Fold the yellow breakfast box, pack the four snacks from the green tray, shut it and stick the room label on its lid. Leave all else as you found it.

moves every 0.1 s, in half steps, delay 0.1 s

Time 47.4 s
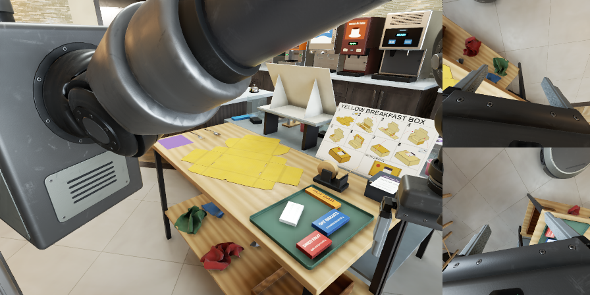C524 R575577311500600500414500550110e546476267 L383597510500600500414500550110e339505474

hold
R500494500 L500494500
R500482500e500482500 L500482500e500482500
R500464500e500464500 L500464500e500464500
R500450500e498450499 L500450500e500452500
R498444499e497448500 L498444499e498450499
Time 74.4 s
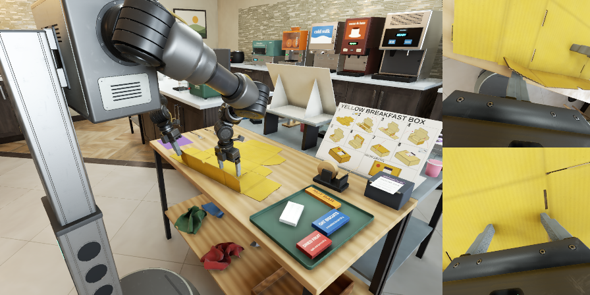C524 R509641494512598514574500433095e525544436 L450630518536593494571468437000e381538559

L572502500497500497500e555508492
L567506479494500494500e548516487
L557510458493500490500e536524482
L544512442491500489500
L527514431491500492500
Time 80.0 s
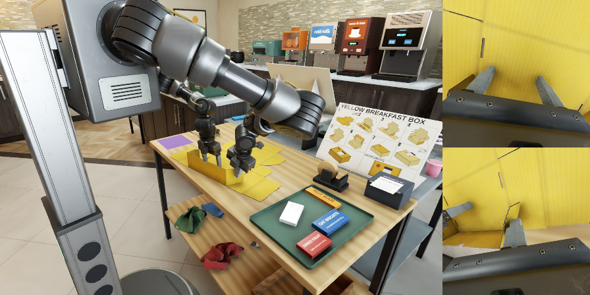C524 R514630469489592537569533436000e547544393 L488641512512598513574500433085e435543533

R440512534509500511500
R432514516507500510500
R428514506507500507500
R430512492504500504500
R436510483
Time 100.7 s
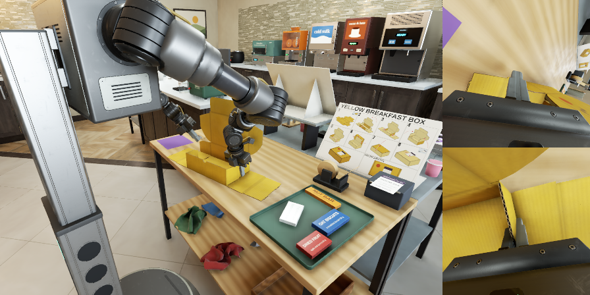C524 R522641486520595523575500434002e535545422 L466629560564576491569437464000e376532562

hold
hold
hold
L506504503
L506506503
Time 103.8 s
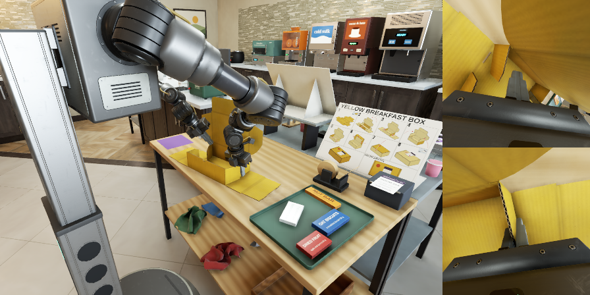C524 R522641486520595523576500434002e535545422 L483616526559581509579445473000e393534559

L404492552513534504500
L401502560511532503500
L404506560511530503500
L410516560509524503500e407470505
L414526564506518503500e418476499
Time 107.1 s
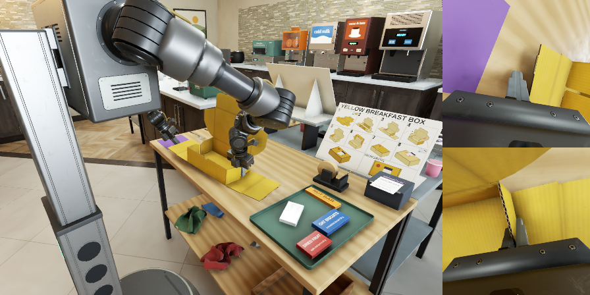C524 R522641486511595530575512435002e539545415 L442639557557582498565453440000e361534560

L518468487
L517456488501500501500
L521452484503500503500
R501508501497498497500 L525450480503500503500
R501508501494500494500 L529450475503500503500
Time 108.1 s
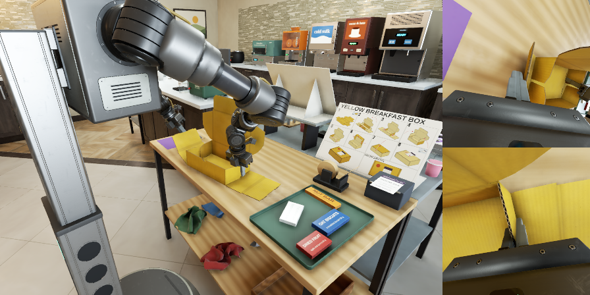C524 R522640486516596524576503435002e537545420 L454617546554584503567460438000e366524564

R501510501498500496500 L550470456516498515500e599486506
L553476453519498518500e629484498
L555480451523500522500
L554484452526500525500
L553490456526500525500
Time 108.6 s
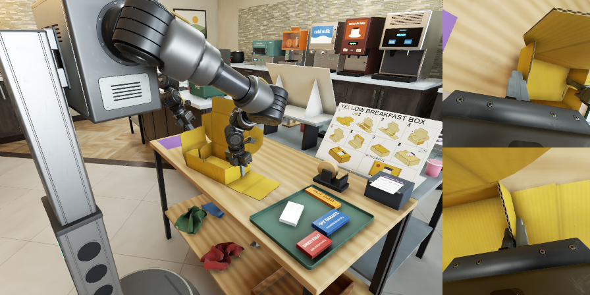C524 R522640487518596522576500435002e536545422 L467610533539590519572483433000e401520563

L546496463523500522500
L536500471517500517522
L522502482510498510500
L508506494504498504540
L503506500500500503540
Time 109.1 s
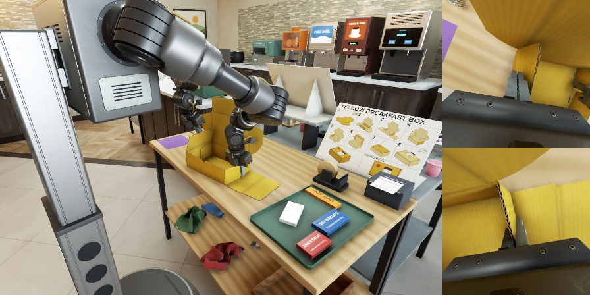C524 R522640487518596522576501436002e536545422 L474609527529591531573500432016e425519552

L503506500499500501540
L506504497500500500535
L504508496500500500533
L503516497
L501524499499500499517
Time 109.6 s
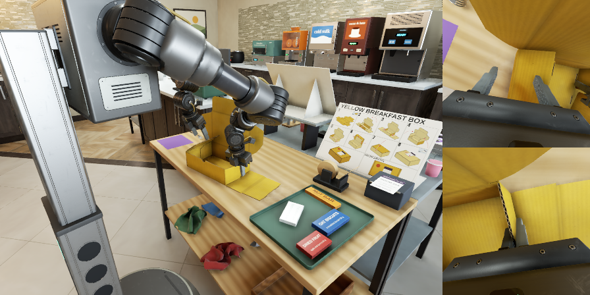C524 R522640487518596522576500435002e536545422 L474611527528591531573501432077e425520552

L500530500
L500532500
L499540501
L499548501
L499552501
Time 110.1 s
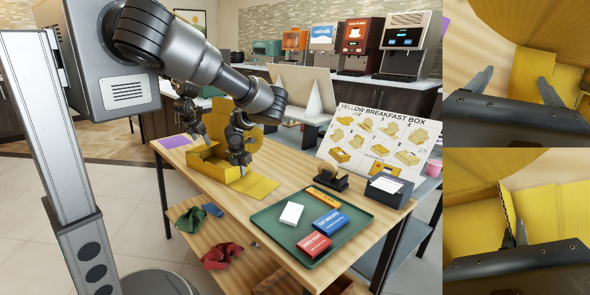C524 R522640487518596522576500435002e536545422 L474620527529591531573500432090e423526551

L499554501e498526490
L500552500e500526489
L501552501
L501550501
L501542501
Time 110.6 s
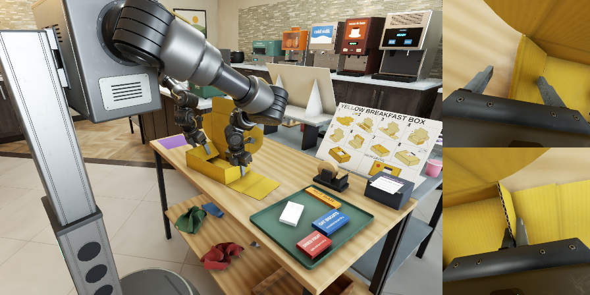C524 R522640487518596522576500435002e536545422 L474632527529591531573500432090e422533549

L500528500
hold
hold
hold
L501502501500500503460
L501502501500500503460
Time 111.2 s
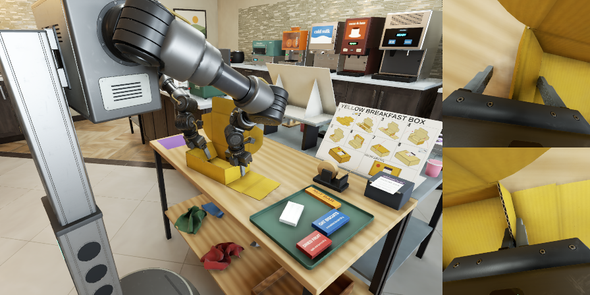C524 R522640487518596522576500435002e536545422 L474635527529591531573500432090e422535548

L501502501500500500460
L499500504500500500460
L499500504500500500460
L500500503501500501460
L497502503501500501463
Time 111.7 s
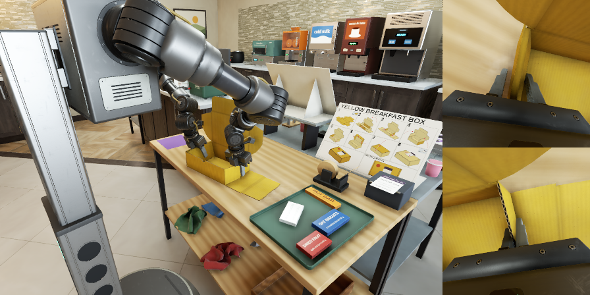C524 R522640487518596522577501436002e536545422 L475635526529591530573500432026e422535547

L494502506
hold
L500504500
R504508498
R506504500
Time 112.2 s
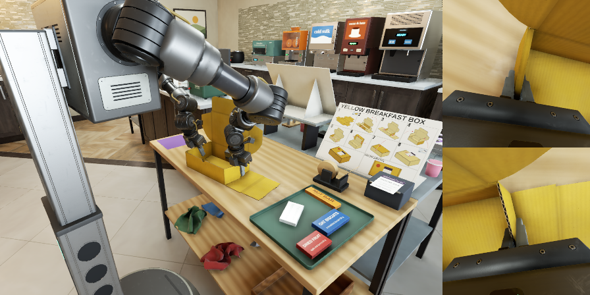C524 R522640487518596522577500436002e536545422 L474635528528591531573500432009e421535548

R506502500
hold
hold
hold
L501508499500502500509
R503502503 L501514499
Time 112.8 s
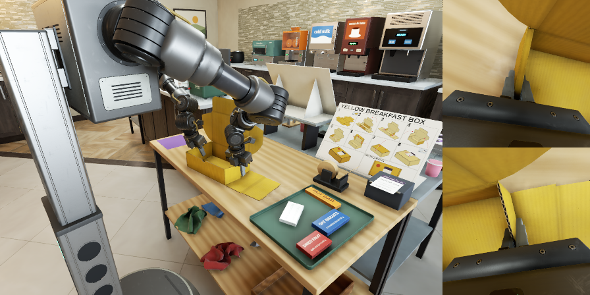C524 R522640486518596522577500436002e536545422 L474635527528591531573501432009e422535548

L499518499
L499518499499500501509
L500518500
L501518501
R501502501 L501520501
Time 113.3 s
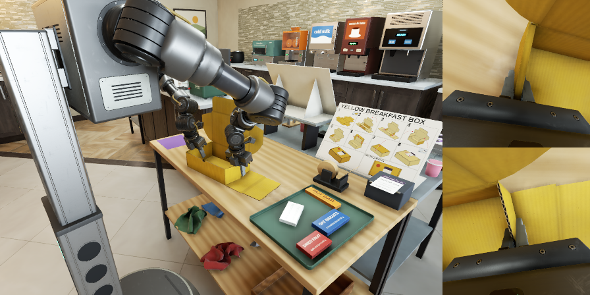C524 R523640487518596522577500436002e536545422 L474637527528591531573501432010e422536547

L501520501
L500520503
hold
hold
L502512504504500496490
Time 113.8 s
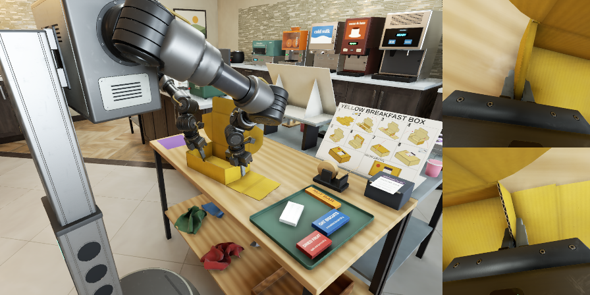C524 R522640486518596522576500436002e536545422 L474638527526592529573501432010e422536547

R502502504500500500510 L502506504
L502500504
R501502501500500500523 L503494503
hold
L501496501
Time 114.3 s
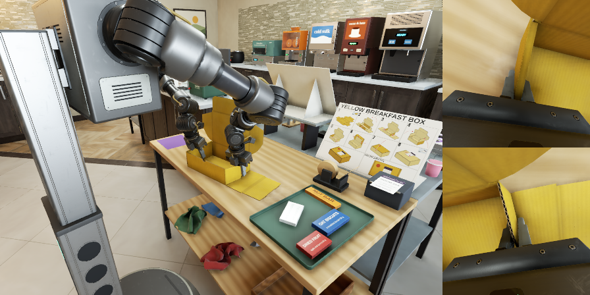C524 R523640487518596522576500435023e536545422 L474637527527592530573500432009e422536547

R500502500
R499496499
R493464493501502499500
R484426488501504499500
R480402484501506499500
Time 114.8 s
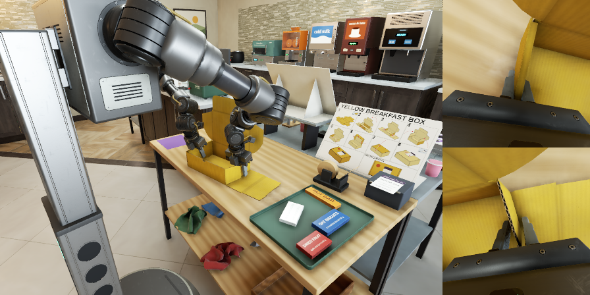C524 R522636486519596522576500435025e538542421 L474637527528591530573500432009e421536547

R484404479503506500495
R502422474509504503500
R523448467514504508486
R547474456520504514500
R565492449526502519495
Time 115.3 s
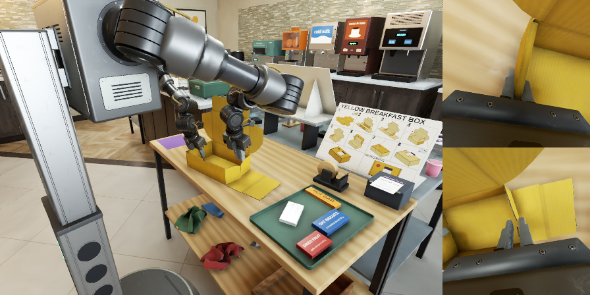C524 R522617480517594529573507432011e548535408 L474637527528591530573500432009e421536547

R575502444529502519500
R575504444530502518495
R575510444526500516500
R574520443522500515500e501490385 L499500501
R572530442517500514500
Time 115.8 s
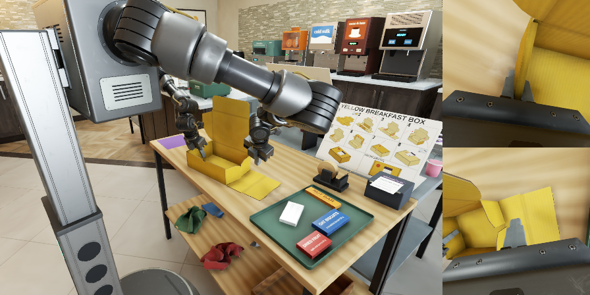C524 R540618466504587548569533435000e553535373 L474637527528591531573500432009e422536547

R569536439513500512500
R566540436510498512500
R562538440509498511500
R540524461506500508500
R517508485
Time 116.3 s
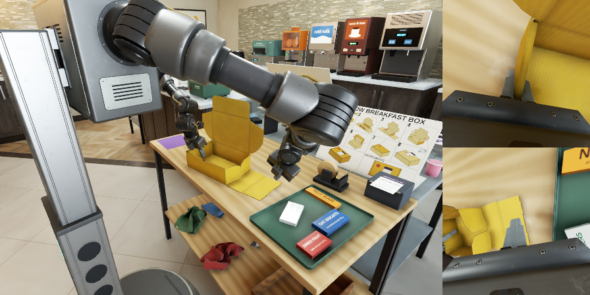C524 R557627451494582557565546440000e551535360 L474637527528591530573500432009e421536547

R501500499
hold
R500500500
hold
hold
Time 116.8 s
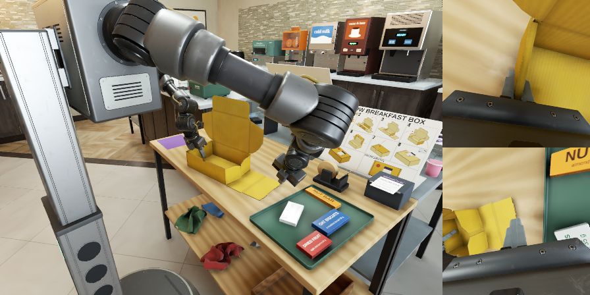C524 R558627450494582557564547440000e551535360 L474637527528591530573500432009e422536547

R497498497 L497498497
hold
hold
hold
R501514501 L500500500500500497500
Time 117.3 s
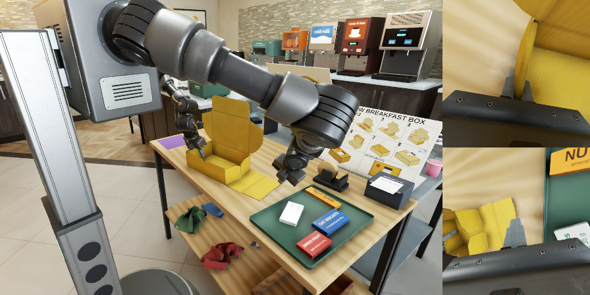C524 R557627450494582557564547440000e551535360 L474637527528591531573500432009e421536547

R503530503501498499500 L499500501498500496500
R500540506 L499500501494500494500
R497538506 L499498501491500492500
R496532504 L499498501491500489500
R493528504 L497498500491500489500
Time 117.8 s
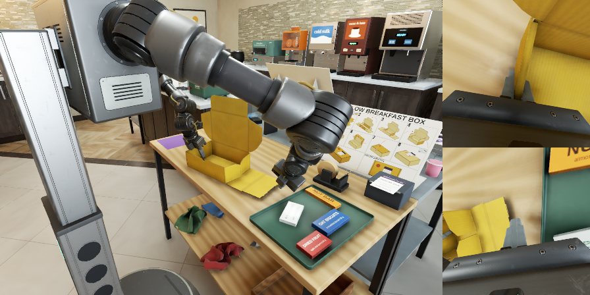C524 R557635451494582558565547441000e549540363 L474637527531591528573495432009e417536550

R490522507 L497498500491500492500
R488516510 L499498501494500494500
R485506516
R482502516 L500500500
R481498517
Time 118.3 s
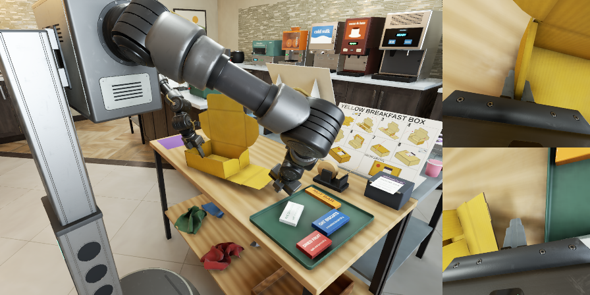C524 R555639454494582558565547441000e548543366 L473637528536590524573489433009e414535552

R479494516
R482482516
R483466515
R486456514499500499500
R483450515497500497500
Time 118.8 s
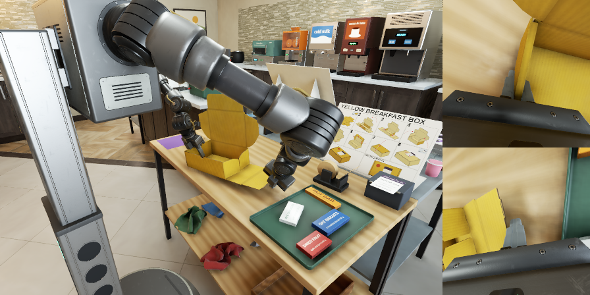C524 R550634457494582557565547440000e549541366 L473637528536590524573489433009e414535552

R478448520497500497500 L503498497501500501500
R472448523498500496500 L503498497504500504500
R468450528497500494500e513478518 L504498496507502507500
R467450529496500496500 L504498496509502508500
R463454536496500493500 L504498496509500508500
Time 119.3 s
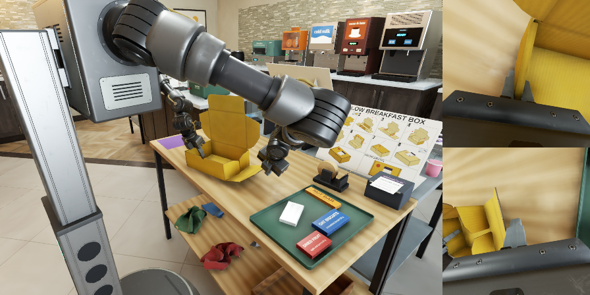C524 R544622462497583555567543439000e552535368 L474637527532591527573494432009e418536550

R456458541493500490500 L501500499507500507500
R453464544491500486500 L500500497506502506500
R450466546488502483500
R447472547484502479500
R447476549480502475500 L500500500500500500500
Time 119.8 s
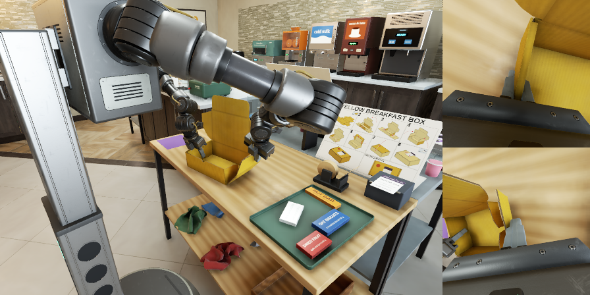C524 R534612472507587549570531436000e553534385 L474637527528591531573500432009e421537547

R447484549477500472500
R450490546477500472500
R456496541480500475500e458474651
R464498532484500482522e459464627
R481500517490500490500e474470577
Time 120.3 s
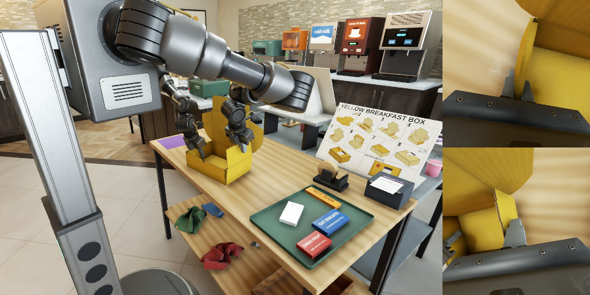C524 R522609483526590534574504433000e545530420 L474637527528591531573500432009e421537547

R492502506496500496540e487482537 L501498499
R500504500e493492513
R497504500500500500534
R497504500
R496506502500500503521
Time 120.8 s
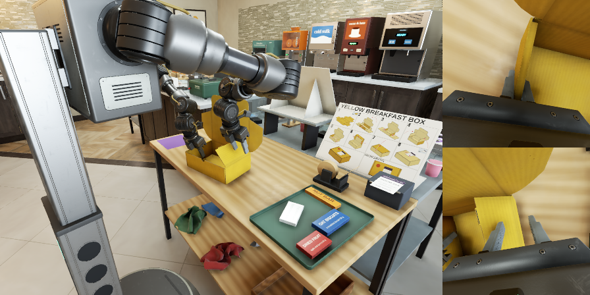C524 R521610485529590531574499433063e544527424 L474637527528591531573500432009e421536547

R499514501
R497524500500500500513
R500530497
R497530500
R501538499
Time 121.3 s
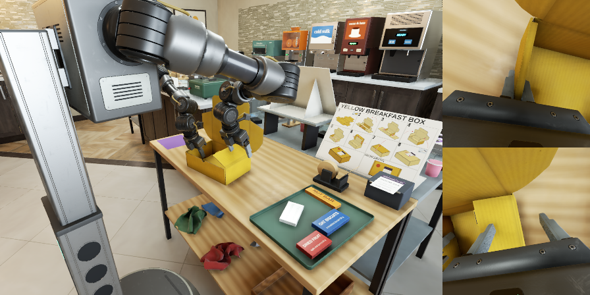C524 R520614485529590531574500433090e543531423 L474637527528591530573500432009e421536547

R501546499
R501552499
R500552497500500500500
R500550497
R499550499
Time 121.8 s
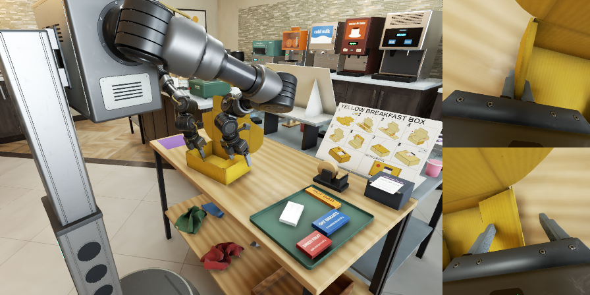C524 R520626485529590531574500432090e541538421 L474637527528591530573500432009e421536547

R499548499
R501542499
R501526499
hold
hold
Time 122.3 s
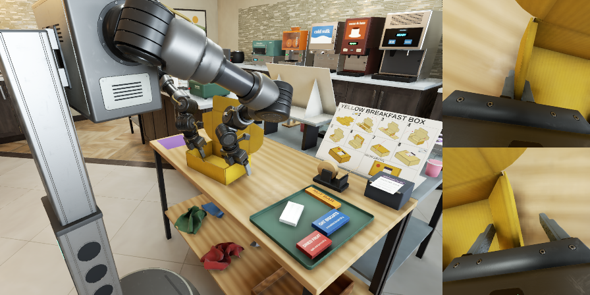C524 R520635485529591531574500433090e539542420 L474637527528591530573500432009e421536547

hold
R500502500500500500460
R500502500500500500460
R501500499499500499460
R501498499499500499460
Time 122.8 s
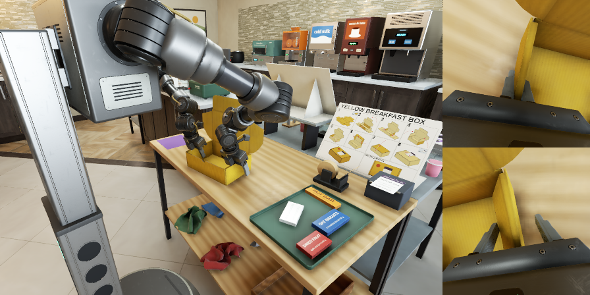C524 R520635485529591531574500433059e539542420 L474637527528591531573500432009e421536547

R503498500500500500460
R500500500500500500460
R506500497499500499464
hold
hold
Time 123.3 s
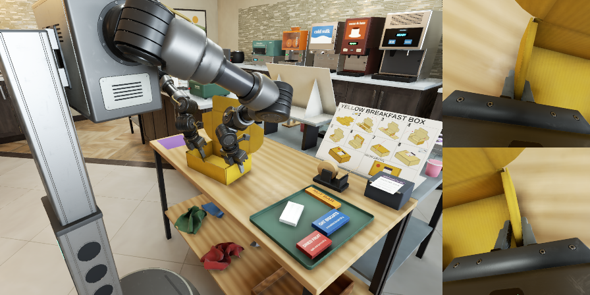C524 R520635485528591532574501433009e539542420 L474637527528591531574500432009e421537547

hold
R500502500
hold
hold
R500506500501500499509 L500502500501500499509
R500512500 L500508500
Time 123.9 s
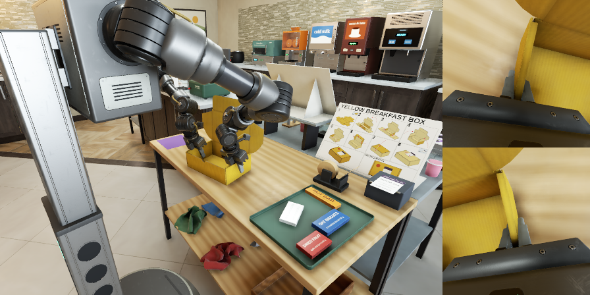C524 R520635485528591531574500432008e539542420 L474637527528591530574500432009e421537547

R500516500 L500510500
R499516499500500500509 L500512500
R498518496 L501514499507500496500e507508493
R499518499 L501516499
R499520499 L501518499
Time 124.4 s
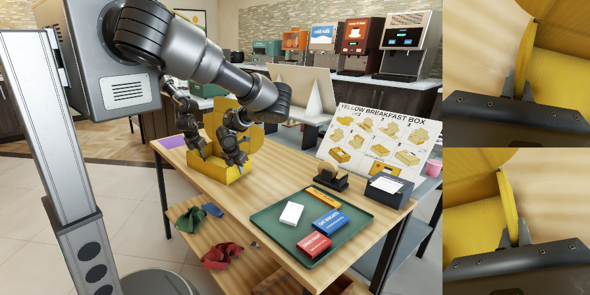C524 R520637485528591531574500433010e538543420 L474638527526592529574500433010e422536547

R500522500
R501522499
hold
hold
hold
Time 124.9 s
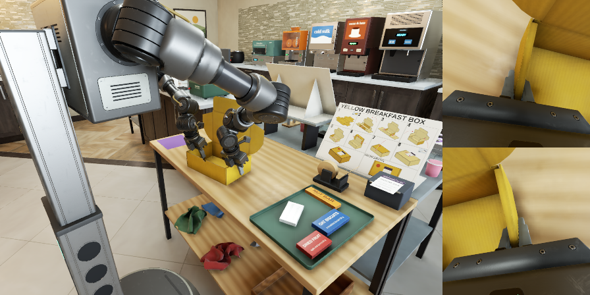C524 R520637485527592529574500432009e538543421 L474638527526592530574500433010e422536547

R501512501504500496506 L500510500506500494506
R501506501 L500502500
R501498501 L501496499
R501494501 L501490499506500494531
R501494501 L501490499
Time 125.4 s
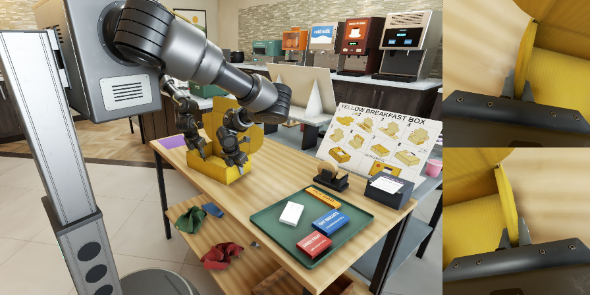C524 R520637485528591531574500433009e538543420 L474637527528591531574500433010e422536547

hold
hold
hold
hold
L499494499
L499458499
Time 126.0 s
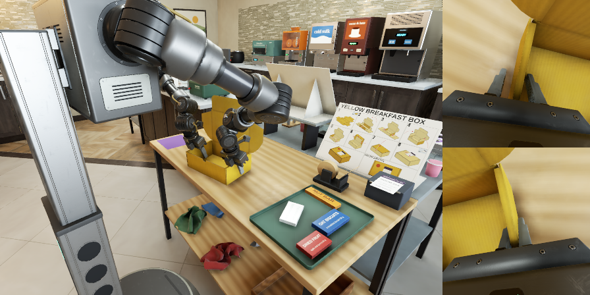C524 R520636485528591531574500433009e538543420 L474636527529590532574500433040e422536547

L500420500
L499400501500502500500
L492404506500504503500e505436524
L478418515497512503500e481432534
R501498499 L467434523494522506500e450438547
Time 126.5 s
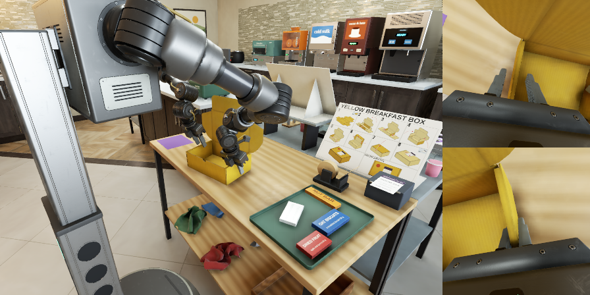C524 R520636485528591531574500433009e538543420 L473616527529591531572500431040e421522554

R510494496501504499500 L453448532493530507500
R517488494501508499500 L446456537492534506500
R522496491500510500500 L446460537492534506500
R524506490500510500500 L451462534492536506500
L463464531493536507500
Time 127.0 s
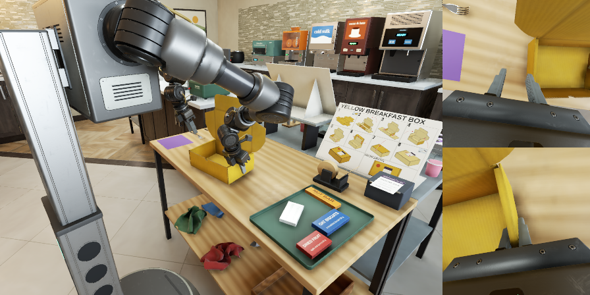C524 R524636483530591529570500429009e539542419 L461604535531594517552498414040e398511565

R507502496 L471466528493536507500
R501500499 L482468527494538506500
L489470526496538504497
L501472523499536504500
L508472521500536503500
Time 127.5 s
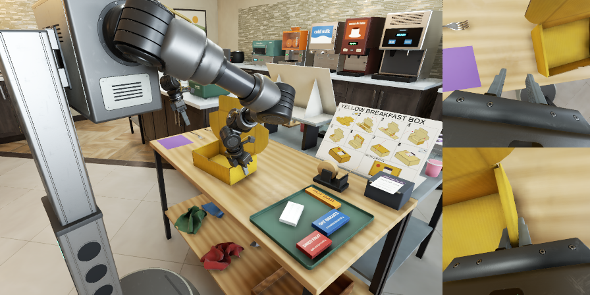C524 R525636483531591529569500428009e540543418 L456596542530595503522496402040e386504568

L512472520500538503500
L510472521500538503500e501468501
L509472520500536503500e508470500
L509474520500536503500
L510474518499538504500
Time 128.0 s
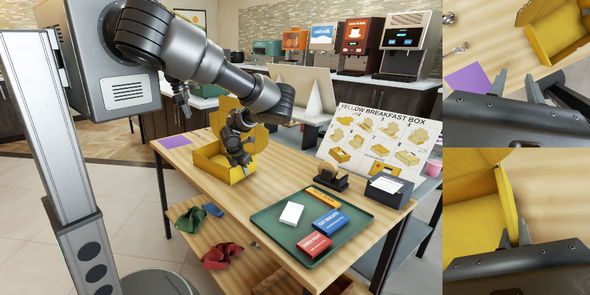C524 R525636483531591529569500428009e540543418 L458589547527596494490496401037e386497568

L512472520499538504500
L510472518500536503500
L509474520500536503497
L509474520500538503500
L509474520500534503500
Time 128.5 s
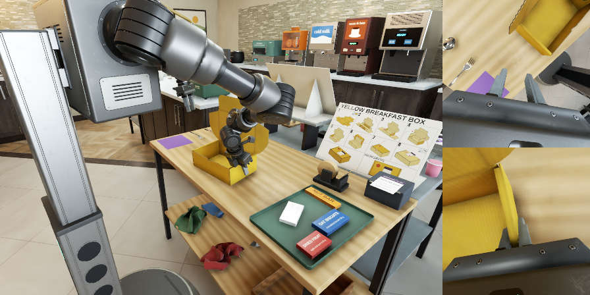C524 R525636483531591529569500428009e540543418 L461582552520597485458495409037e390492567

L505482513500522503500
hold
hold
hold
hold
hold
